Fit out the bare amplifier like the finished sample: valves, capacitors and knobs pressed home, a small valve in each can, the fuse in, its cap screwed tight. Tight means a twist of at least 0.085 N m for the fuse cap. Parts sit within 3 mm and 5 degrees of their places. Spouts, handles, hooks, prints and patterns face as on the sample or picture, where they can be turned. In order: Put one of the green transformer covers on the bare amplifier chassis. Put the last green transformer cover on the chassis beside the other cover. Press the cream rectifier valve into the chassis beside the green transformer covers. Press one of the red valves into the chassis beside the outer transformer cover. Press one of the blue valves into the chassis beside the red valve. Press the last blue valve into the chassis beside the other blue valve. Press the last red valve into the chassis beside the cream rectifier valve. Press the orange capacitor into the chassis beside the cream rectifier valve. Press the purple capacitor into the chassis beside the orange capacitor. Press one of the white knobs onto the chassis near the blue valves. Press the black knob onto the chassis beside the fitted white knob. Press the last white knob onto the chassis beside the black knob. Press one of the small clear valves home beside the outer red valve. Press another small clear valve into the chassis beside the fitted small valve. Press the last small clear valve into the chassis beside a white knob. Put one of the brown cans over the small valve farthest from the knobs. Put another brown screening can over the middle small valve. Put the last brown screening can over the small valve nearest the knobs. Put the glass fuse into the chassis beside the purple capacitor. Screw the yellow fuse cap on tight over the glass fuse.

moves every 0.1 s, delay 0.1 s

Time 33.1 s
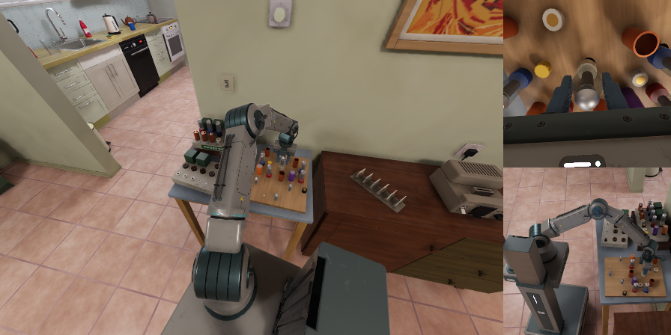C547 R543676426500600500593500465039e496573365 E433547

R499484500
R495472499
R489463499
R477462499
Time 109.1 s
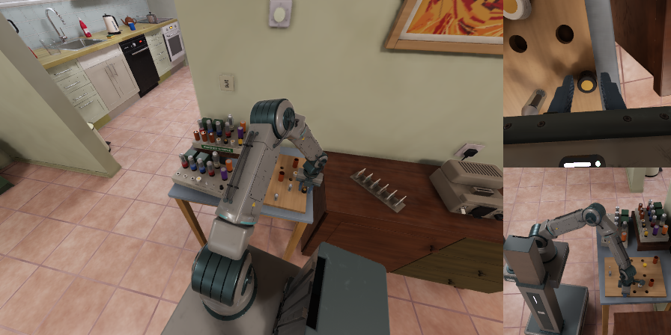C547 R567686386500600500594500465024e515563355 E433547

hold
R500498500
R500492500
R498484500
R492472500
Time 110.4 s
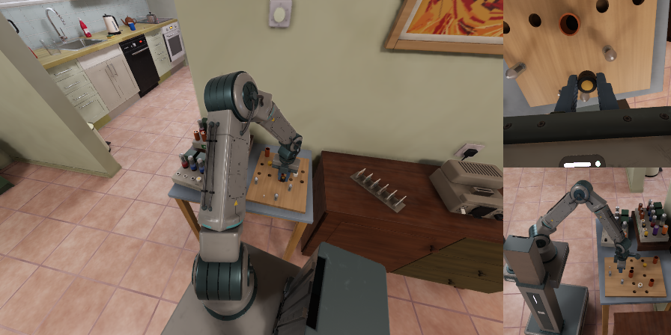C547 R535665388501600500594499465024e491545346 E433547

R442493503
R443493504
R443493504
R443493503
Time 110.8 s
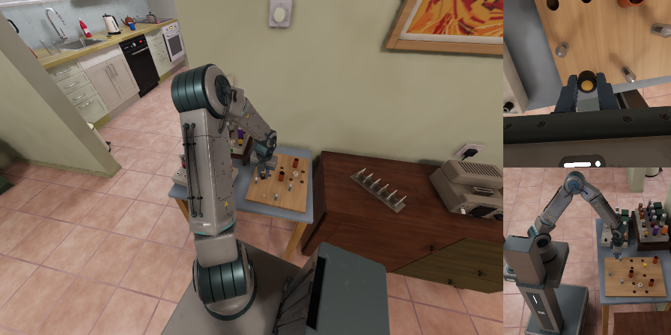C547 R511662390501600500594499465024e477540340 E433547

R442492503
R442492503
R442493503
R443494503500500501500
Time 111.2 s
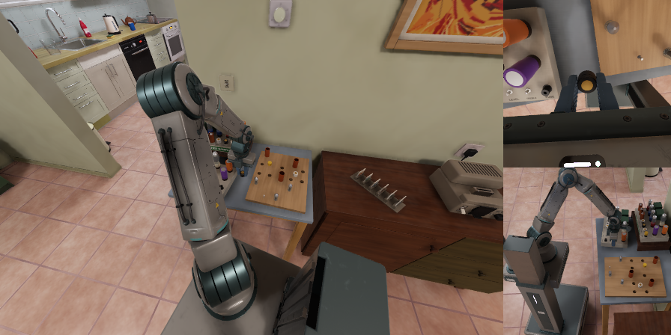C547 R487659391501600500594499465024e465537334 E433547

R443495503
R442498504
R442503503e470508493
R446511503
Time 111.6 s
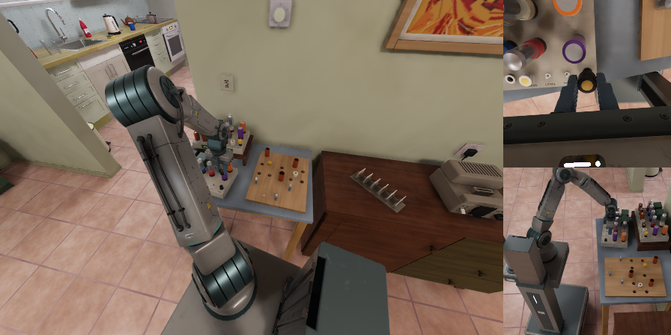C546 R463657392500600500594500465024e454538330 E433547

R452518502
R464526503
R476531502
R488527501
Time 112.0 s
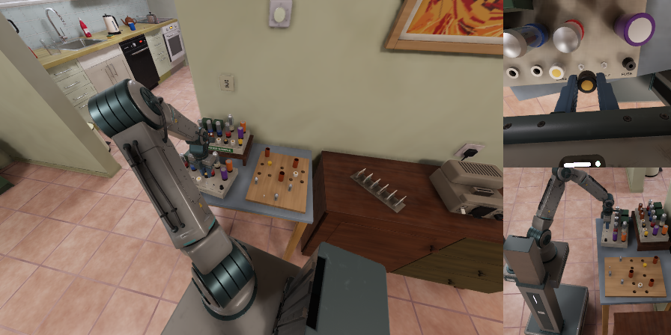C546 R446666393500600500594499465024e443544330 E433547

R496518500
hold
R501502500
hold
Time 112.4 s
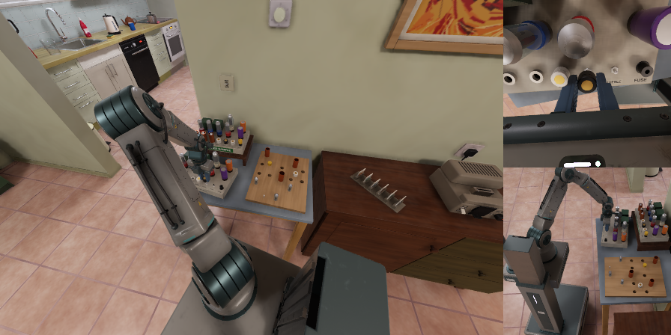C547 R444672393500600500594500465024e440548334 E433547

hold
R500504499
R501508499500501500500
R501512499
R500512500
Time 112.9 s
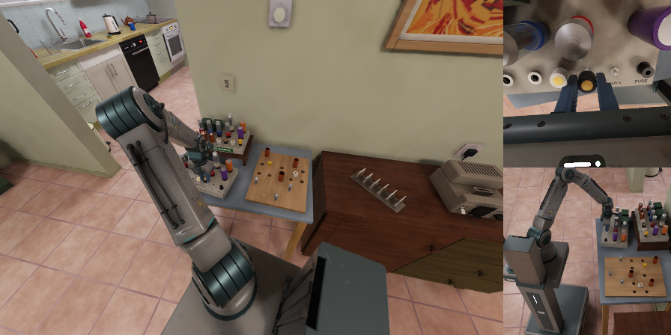C546 R444674393500600500594500465024e440549335 E433547

R500510500
R500507500
R500505500
R500507500
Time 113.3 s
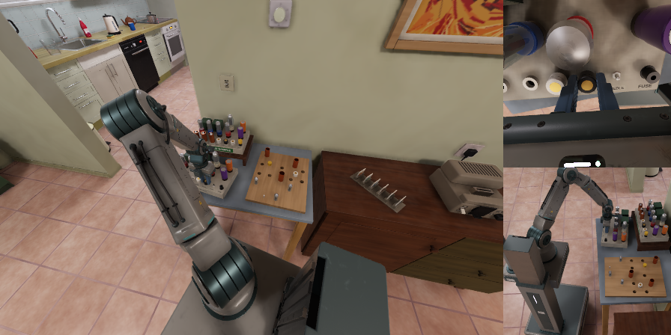C546 R444677393500600500593500464024e440551337 E433547

R500510500
R500511500
R500511500
hold
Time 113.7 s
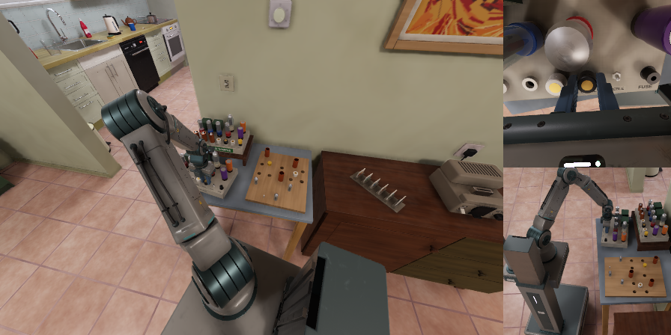C546 R444678394500600500593500464024e439551338 E433547

hold
R500508499
R500505499
R500502499
R500499499
R500498499
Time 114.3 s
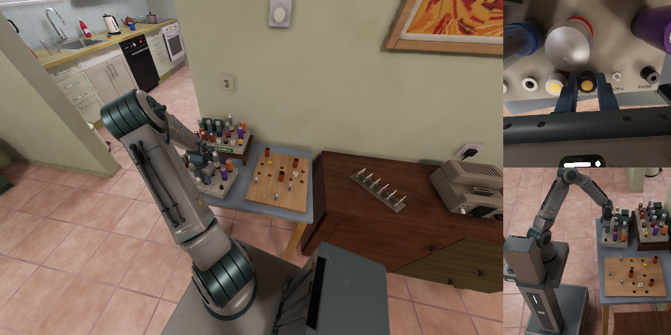C546 R444678393500600500593500464024e440551337 E433547

hold
hold
R500498500500500500510
R500498500500500500508
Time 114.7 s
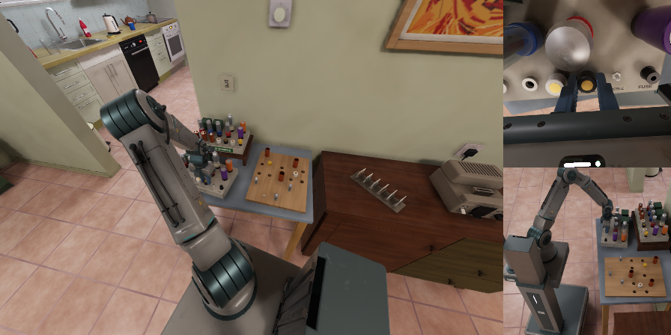C547 R444678393500600500593500464030e440551337 E433547

hold
R500500500
R500496500
R500489500
R503479500
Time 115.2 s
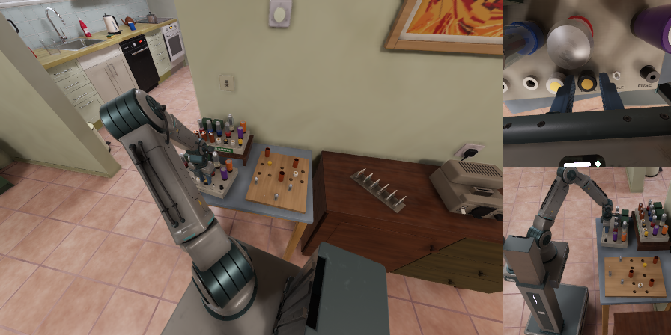C547 R444677393500600500593500464032e440551336 E433547

R507468501
R515462503
R525464505
R536472506
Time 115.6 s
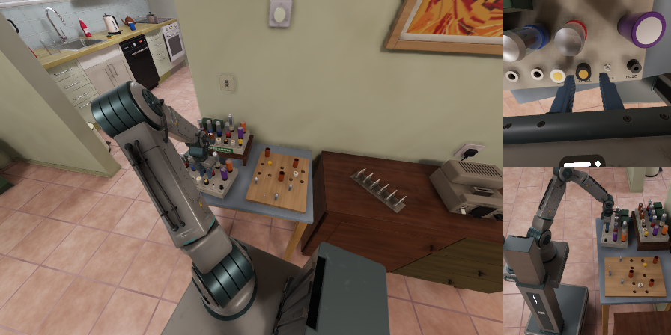C546 R447665394500600500593500464032e443544331 E433547

R545480508
R552488509
R554495510
R555501510500499500505
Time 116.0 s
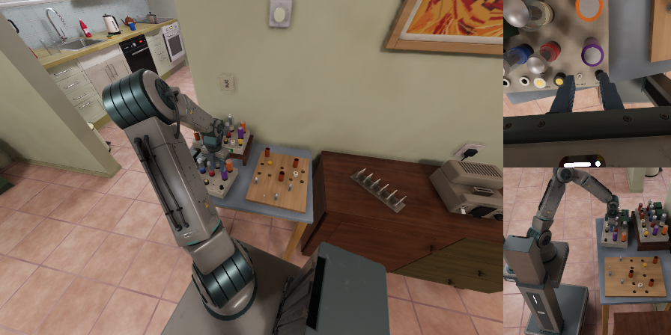C546 R464656397500600500593500464032e453539331 E433547

R555505510
R555509510
R555510510
R554511510e523513522
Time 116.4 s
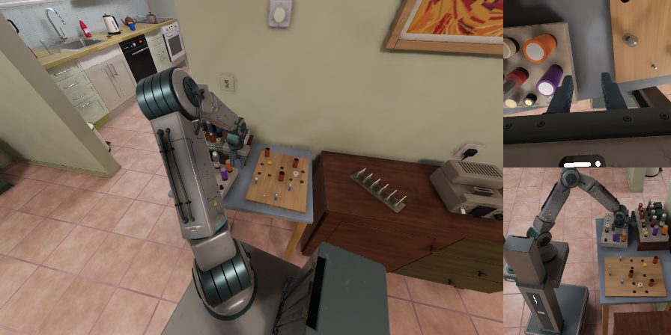C546 R487657401500600500594500465037e463541339 E433547

R554511509
R554511509
R555510509
R555511509
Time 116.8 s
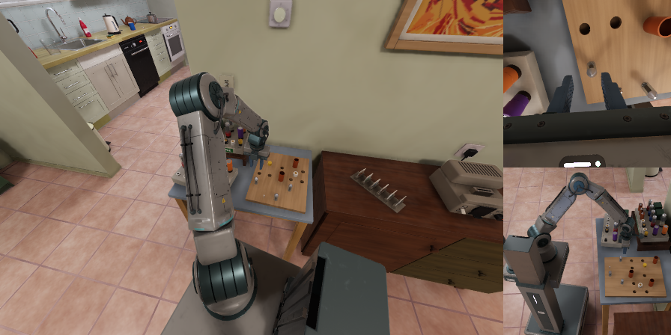C547 R509662405500600500594500465037e474547347 E433547

R554511510
R554511510
R554511509
R554513509
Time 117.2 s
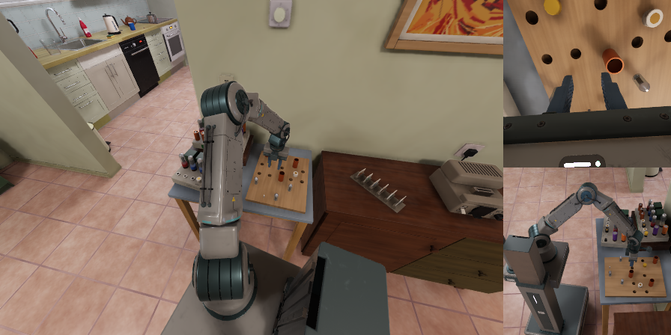C547 R532667409500600500594500465037e487554355 E433547

R553516509
R547519508
R537523506
R524522504
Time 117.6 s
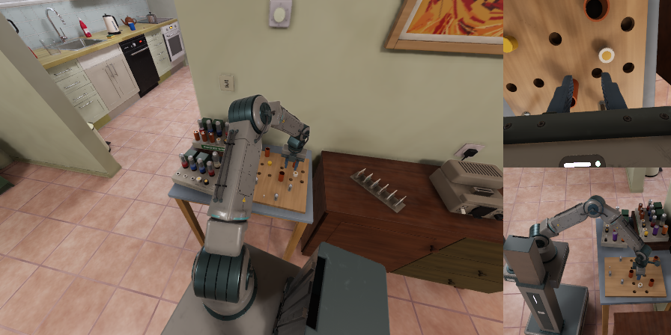C547 R553673412500600500594500465037e502565360 E433547

R512518502
R504511501
R501505500
hold
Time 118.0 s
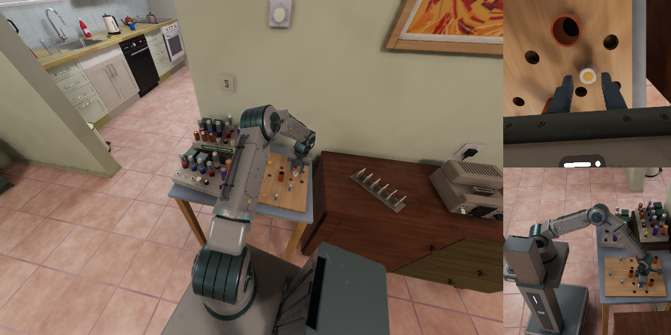C547 R560681413500600500594500465037e508572363 E433547

hold
R500505500
R501510500
R501513500
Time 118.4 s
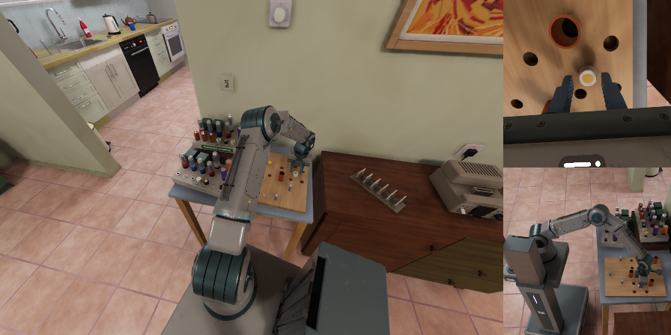C546 R560682414500600500594500465037e508573363 E433547

R500511500
R499506500
R500502500
hold
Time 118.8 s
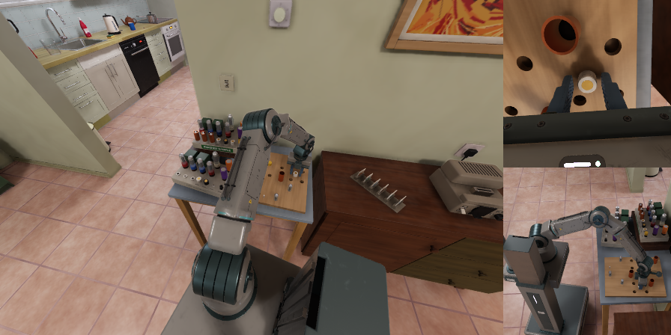C547 R560686413500600500594500465037e509575364 E433547

hold
R499500500500500500463
hold
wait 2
R500498500
